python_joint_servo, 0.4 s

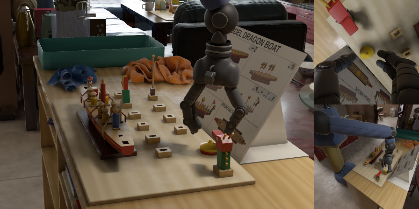R joints 111 42 -125 82 -72 19 10, 869 -422 79, -2 1 -100, -48 88 2, 58, tips 0 -41 176, 15 39 178, -15 39 178. Torso joints 628. Camera 41 -1227 525, 60 73 -32, 78 -62 2
arm.servo_j([1.945, 0.731, -2.185, 1.437, -1.260, 0.335, 0.169])
arm.gripper.move(0.058)
arm.move_thumb(0.000, -0.041, 0.176)
arm.move_index(0.015, 0.039, 0.178)
arm.move_middle(-0.015, 0.039, 0.178)
torso.move(0.628)

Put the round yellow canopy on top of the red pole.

arm.servo_j([1.934, 0.734, -2.183, 1.442, -1.248, 0.320, 0.173])
arm.move_middle(-0.015, 0.040, 0.178)
